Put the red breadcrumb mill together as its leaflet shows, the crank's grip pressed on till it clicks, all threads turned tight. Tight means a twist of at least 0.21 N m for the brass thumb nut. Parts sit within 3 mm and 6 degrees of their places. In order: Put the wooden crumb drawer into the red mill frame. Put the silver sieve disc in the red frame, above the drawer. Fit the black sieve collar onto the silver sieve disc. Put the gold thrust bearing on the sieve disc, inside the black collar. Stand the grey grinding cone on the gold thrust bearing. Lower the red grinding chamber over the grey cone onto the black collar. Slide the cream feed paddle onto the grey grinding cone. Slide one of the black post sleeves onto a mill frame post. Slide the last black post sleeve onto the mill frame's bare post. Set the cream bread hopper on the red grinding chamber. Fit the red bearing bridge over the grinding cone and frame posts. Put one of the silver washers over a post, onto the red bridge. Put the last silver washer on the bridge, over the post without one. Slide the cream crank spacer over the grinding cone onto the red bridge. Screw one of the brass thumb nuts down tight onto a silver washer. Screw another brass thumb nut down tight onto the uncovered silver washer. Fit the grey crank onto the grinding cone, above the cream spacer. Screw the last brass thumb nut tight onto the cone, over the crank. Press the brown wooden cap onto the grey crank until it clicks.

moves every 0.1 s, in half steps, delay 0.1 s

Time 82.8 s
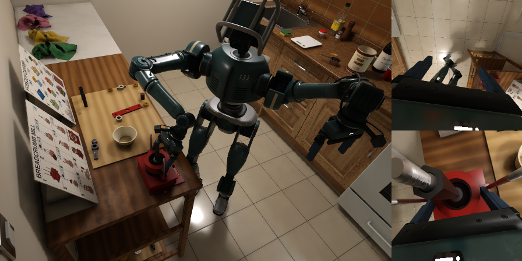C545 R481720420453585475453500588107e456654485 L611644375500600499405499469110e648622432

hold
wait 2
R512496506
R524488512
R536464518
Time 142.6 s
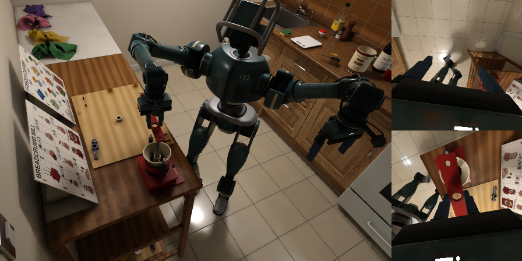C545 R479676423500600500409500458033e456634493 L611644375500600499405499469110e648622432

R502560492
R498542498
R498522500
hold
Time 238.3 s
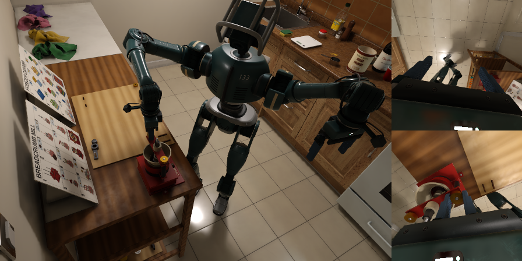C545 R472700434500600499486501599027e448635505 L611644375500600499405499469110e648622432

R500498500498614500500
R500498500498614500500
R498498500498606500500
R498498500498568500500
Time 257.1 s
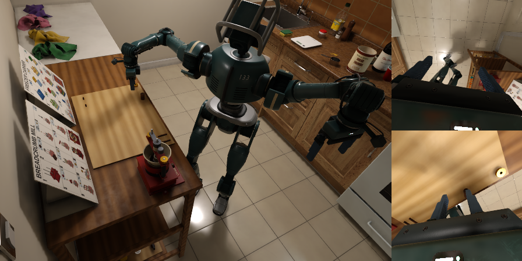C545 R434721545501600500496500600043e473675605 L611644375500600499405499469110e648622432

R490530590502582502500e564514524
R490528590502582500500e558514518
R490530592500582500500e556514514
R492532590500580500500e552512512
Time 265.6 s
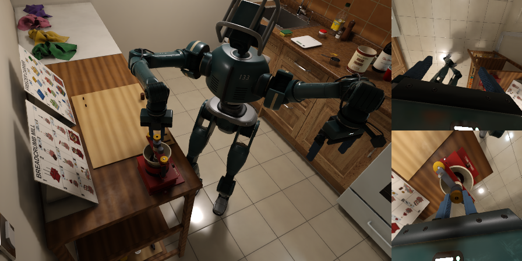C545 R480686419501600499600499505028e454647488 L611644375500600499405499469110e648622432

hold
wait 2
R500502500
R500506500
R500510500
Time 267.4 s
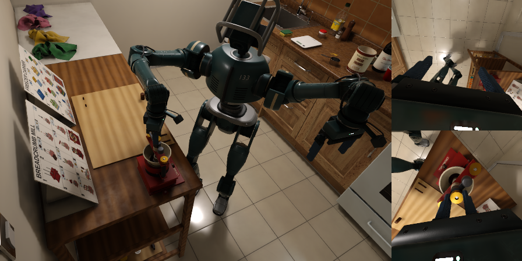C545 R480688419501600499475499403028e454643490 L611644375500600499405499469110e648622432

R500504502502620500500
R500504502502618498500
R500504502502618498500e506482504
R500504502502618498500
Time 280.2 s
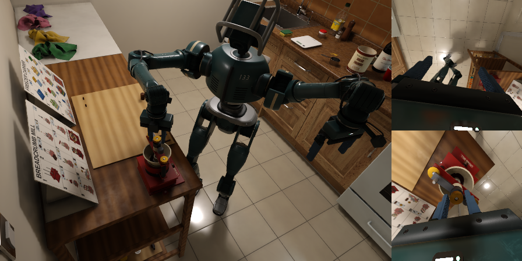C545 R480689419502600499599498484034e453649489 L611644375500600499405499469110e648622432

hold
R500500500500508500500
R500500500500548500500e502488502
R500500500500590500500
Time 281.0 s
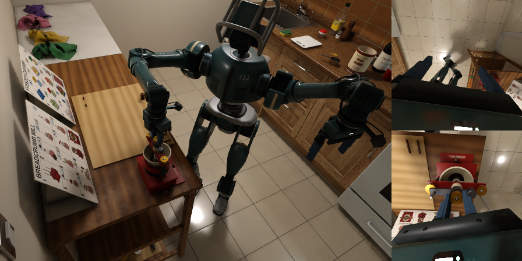C545 R480689419501600499561498421027e454647489 L611644375500600499405499469110e648622432

R500500500502614498500e502484506
R500500500502614498500
R500500500502614498500
R500500500502614498500
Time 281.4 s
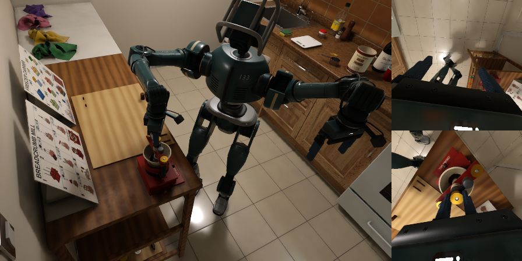C545 R480690419501600499481499402027e454644490 L611644375500600499405499469110e648622432

R500500500502614498500
R500500500502614498500
R500500502502614498500e504484504
R500500502502614498500
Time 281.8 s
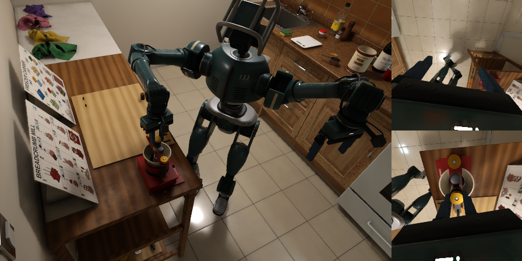C545 R480690419501600498414500449027e455642490 L611644375500600499405499469110e648622432

R500500502502614498500
R500500500502614496500
R500500500502614496500
R500500500500614496500e506482504
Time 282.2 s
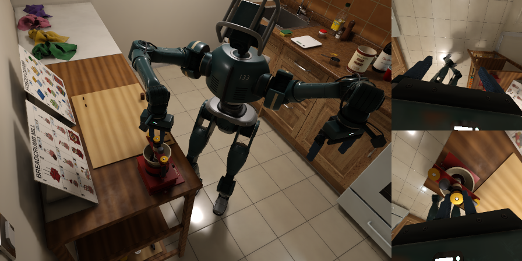C545 R480690419500600499405501530027e456639491 L611644375500600499405499469110e648622432

R500500500500614498500
R500500500500614498500
R500500500500614498500
R500500500500614498500
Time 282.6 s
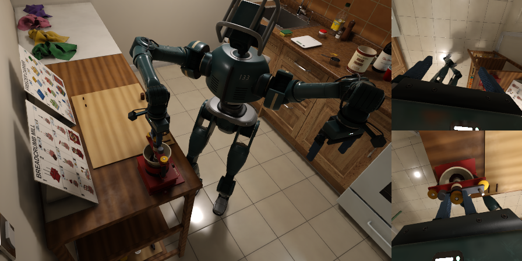C545 R480690419501600499459501591027e458635491 L611644375500600499405499469110e648622432

R500500500500614498500e510480504
R500500500500612498500
R500500500500612498500
R498500500500608498500
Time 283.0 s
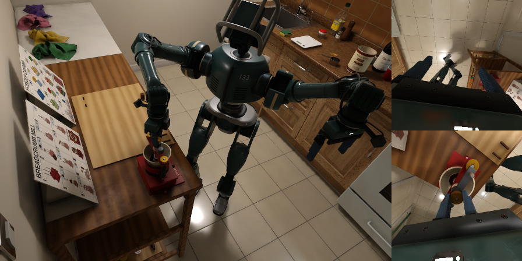C545 R480690419500600499541501591027e460631492 L611644375500600499405499469110e648622432

R498498500500568498500
R498498500500524498500
hold
hold
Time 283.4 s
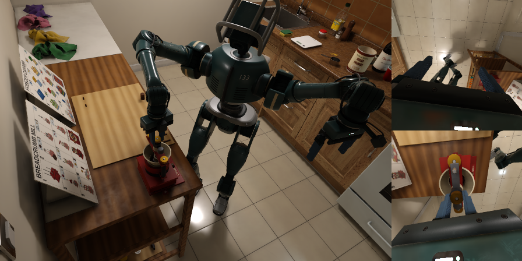C545 R480690419501600499580500560027e461629492 L611644375500600499405499469110e648622432

R498498500500500498510
hold
hold
hold
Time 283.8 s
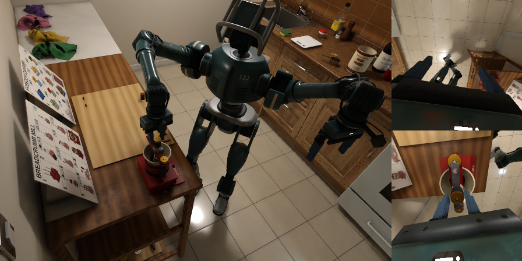C545 R480690419501600499581500559037e461629492 L611644375500600499405499469110e648622432

R502502500500472500500
R502502500498426500500
R500502500498394500500
R500500500498386502500e492514498
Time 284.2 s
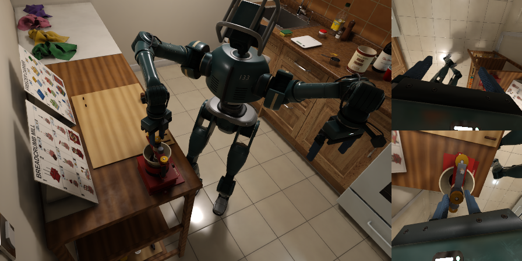C545 R480690419502600499555500584037e460631492 L611644375500600499405499469110e648622432

R500500500500384502500
R502498500500382502500
R500500500500382500500
R498502500498382500500
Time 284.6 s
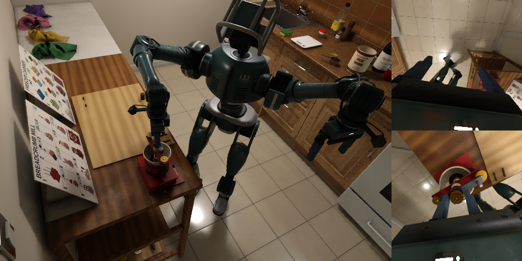C545 R480690419501600499472501596037e458634491 L611644375500600499405499469110e648622432

R498502500498382500500
R500500500498382502500
R502500500498382502500e496510498
R502500500500382500500
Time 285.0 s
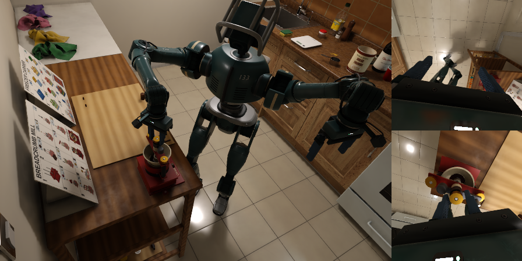C545 R480690419501600499408502540037e456639491 L611644375500600499405499469110e648622432

R500500500500384500500
R500500500498384500500
R500500500498382502500
R500502500498382502500
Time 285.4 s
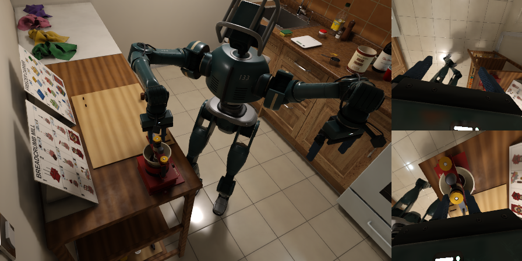C545 R480690419502600499410501456037e455642490 L611644375500600499405499469110e648622432

R500500500500382500500e498508498
R500500500500382500500
R500500500500408500500
R500500500500456500500
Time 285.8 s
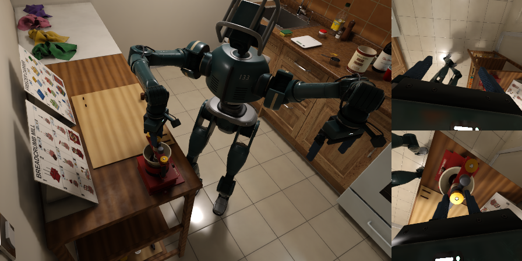C545 R480690419502600499475499403037e454644490 L611644375500600499405499469110e648622432

R500500500500488500500
hold
hold
R500500500500502500463
hold
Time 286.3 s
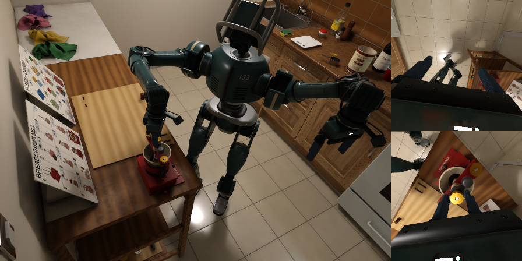C545 R480690419502600499486499401037e454645490 L611644375500600499405499469110e648622432

hold
hold
hold
hold
R500500500500526500500
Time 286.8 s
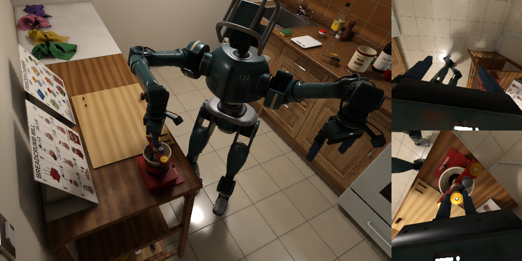C545 R480690419502600499485499401027e454645490 L611644375500600499405499469110e648622432

R500500500500572500500
R500500500500604500500
R500500500502614500500e504484504
R500500500502616498500
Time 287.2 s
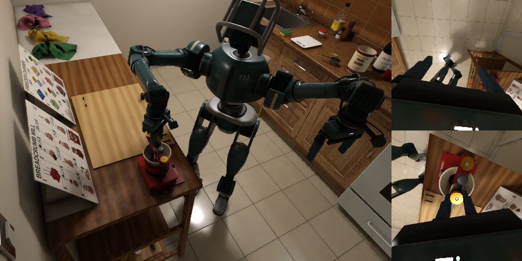C545 R480690419501600499443500418027e454644490 L611644375500600499405499469110e648622432

R500500500502616498500
R500500500502616498500
R500500500502616498500e506484502
R500500500502618498500
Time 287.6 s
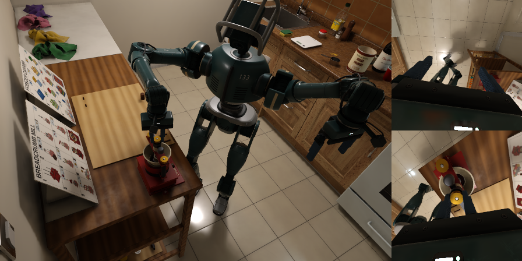C545 R480690419501600498401501489027e455641490 L611644375500600499405499469110e648622432

R500500500502618498500
R500500500500590496500
R500500500500544498500
hold
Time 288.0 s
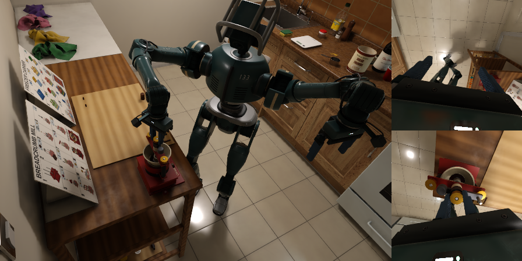C545 R480690419501600499422501563027e456638491 L611644375500600499405499469110e648622432

hold
R498500500500526498500
R498500500500552498500
R498500500500562498500e506486504
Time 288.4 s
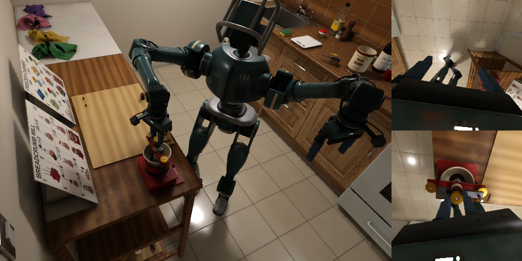C545 R480690419501600499430501571027e456637491 L611644375500600499405499469110e648622432

R498500500500560498500
R500500500500542500500
R500500500500518500500
hold
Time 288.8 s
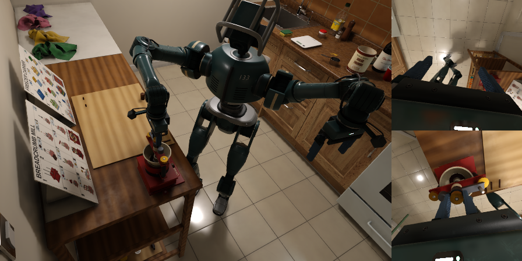C545 R480690419501600499460502592029e457635491 L611644375500600499405499469110e648622432

hold
R500500500500504500510
R500500500500504500508
hold
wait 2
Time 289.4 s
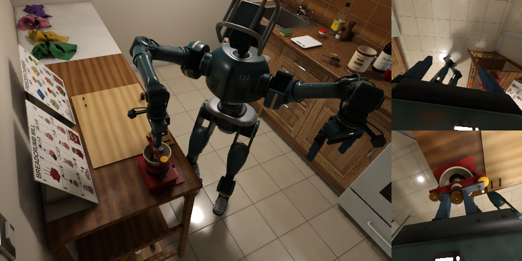C545 R480690419501600499462502592029e457635491 L611644375500600499405499469110e648622432

hold
hold
hold
R500486500
R500468500
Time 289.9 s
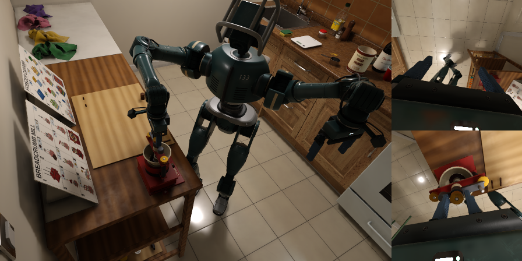C545 R480690419501600499463502593037e457635491 L611644375500600499405499469110e648622432

R500442500
R496424504500498500500
R480436528500492500500
R462466554500486500500
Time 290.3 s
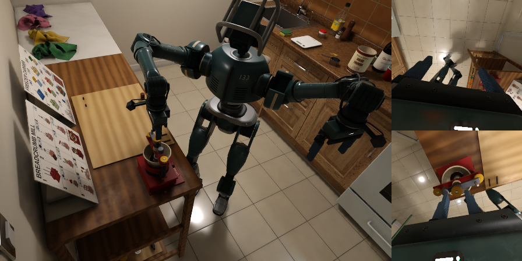C545 R480679419501600499463502593037e459631492 L611644375500600499405499469110e648622432

R444508576502480500500
R436538586502478500500
R436554592500476500500
R442554598500476500500
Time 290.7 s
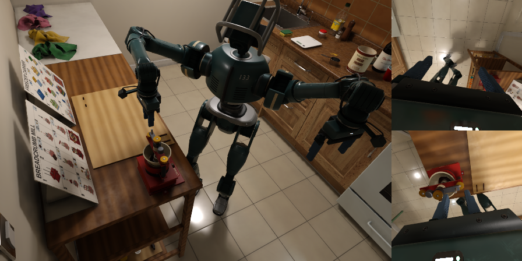C545 R469678434501600499450501587037e449632506 L611644375500600499405499469110e648622432

R446552602502476500500e454536600
R450552602502476500500e464538602
R456550604502476500500
R460550608502478500500
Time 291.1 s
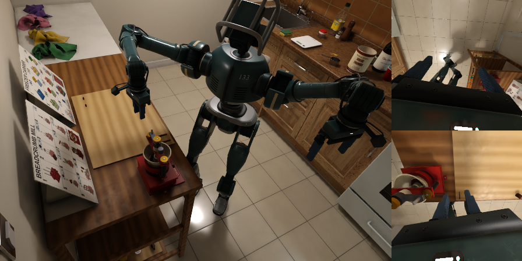C545 R457690455501600499436502576037e438641528 L611644375500600499405499469110e648622432

R465548610502478500500
R469548612500478500500
R475546614500478500500
R479544614502480500500
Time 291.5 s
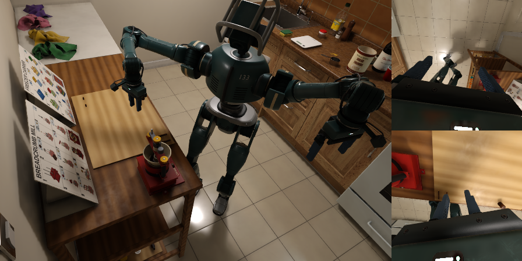C545 R449701479501600499424501564037e436654553 L611644375500600499405499469110e648622432

R485542616502480500500
R489542618502480500500
R495542618502482500500
R499542618502482500500
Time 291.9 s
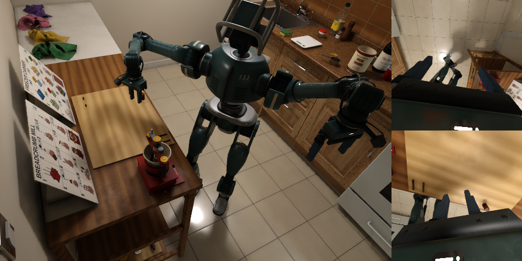C545 R445710504501600499415501552037e444672578 L611644375500600499405499469110e648622432

R499540618500482500500e602538600
R499538620500482500500e616494601
R499538624502484500500e624468593
R501538618502484500500e622464575
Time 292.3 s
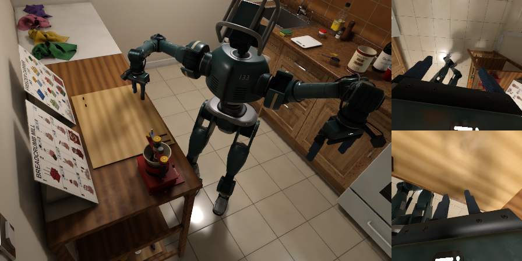C545 R445719529501600498408501540037e466681600 L611644375500600499405499469110e648622432

R498546596502486502500e598470548
R498554568502490502500e568482528
R500550534500494500500e532494510
R500536512500498500505e512502504
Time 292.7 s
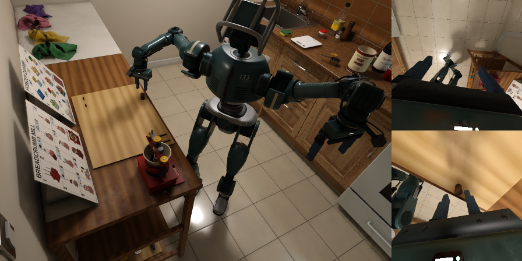C545 R445729549500600499405500531037e487674611 L611644375500600499405499469110e648622432

R498518500
R500506500
hold
hold
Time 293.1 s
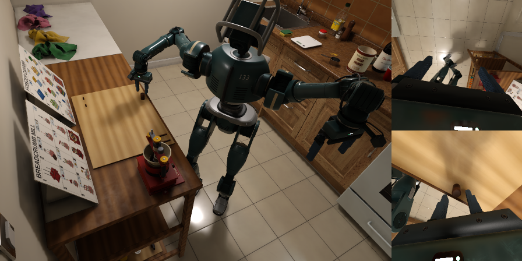C545 R445734551500600499405500530042e489675612 L611644375500600499405499469110e648622432

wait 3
R500510500
R502522500
R502534500
R500538500500498500500
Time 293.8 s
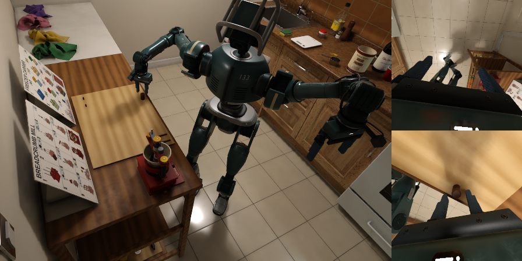C545 R445736551500600499405500530042e489675612 L611644375500600499405499469110e648622432

R500532500
R500524500
hold
hold
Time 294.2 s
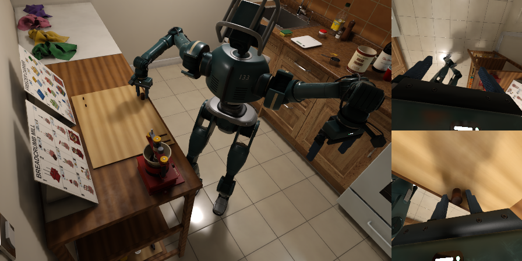C545 R445743551500600499404500529042e487675611 L611644375500600499405499469110e648622432

R500500500
R502500500500500500460
R500500500500500500460
R500500500500500500464
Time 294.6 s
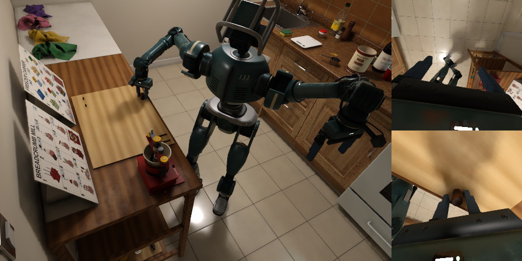C545 R445744551500600499404500529032e487675611 L611644375500600499405499469110e648622432

hold
hold
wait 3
R500486500
R500470496500502500500
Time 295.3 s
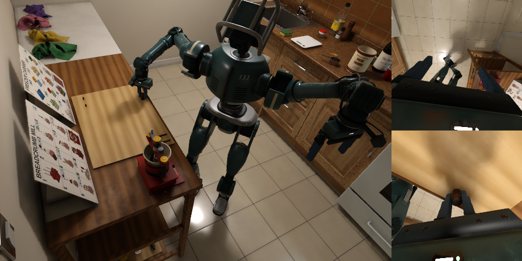C545 R445744551500600499404500529023e487675611 L611644375500600499405499469110e648622432

R498450476500504500500
R494438448500508500500
R492442414500512498500
R489450390500514498500e388500447
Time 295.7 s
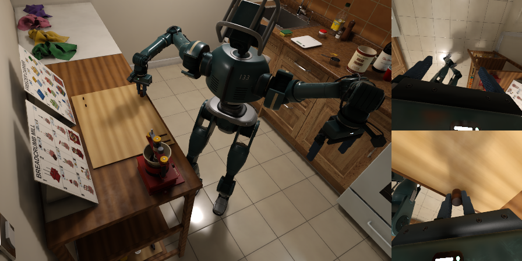C545 R444734546500600499405500532023e483673610 L611644375500600499405499469110e648622432

R489454380500516500500e380502427
R489454380500518500500e384492411
R493452380500518500500e394484402
R495452380500518500500
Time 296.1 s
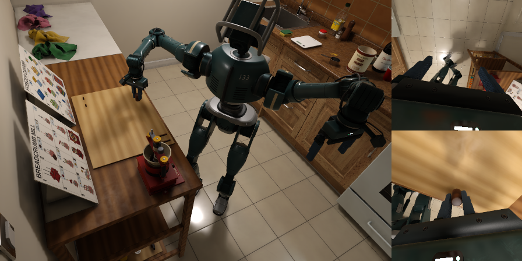C545 R443723521501600500410501543023e458672595 L611644375500600499405499469110e648622432

R501452380500520500500
R507450382500520500500
R513446384498520502500
R519444384498520502500
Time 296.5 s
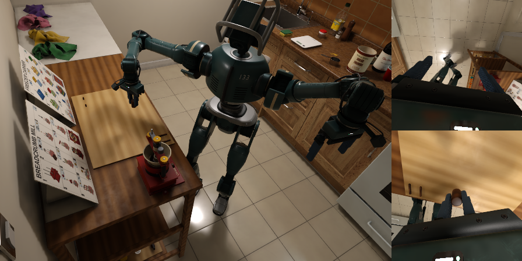C545 R443713496501600500417501556023e440666570 L611644375500600499405499469110e648622432

R525444386500520500500
R531444390500522500500
R540442394498522500500e495460388
R546440396498522500500e507454388
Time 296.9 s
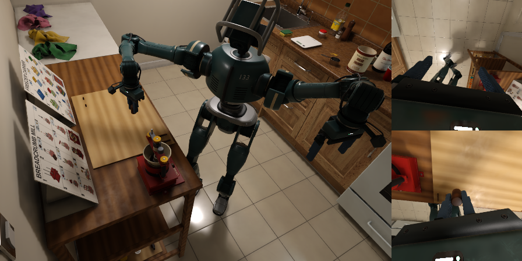C545 R448700472501600500426500568023e434659544 L611644375500600499405499469110e648622432

R550440400500522500500
R556440402500522500500
R562440406498524500500
R564442410498524500500
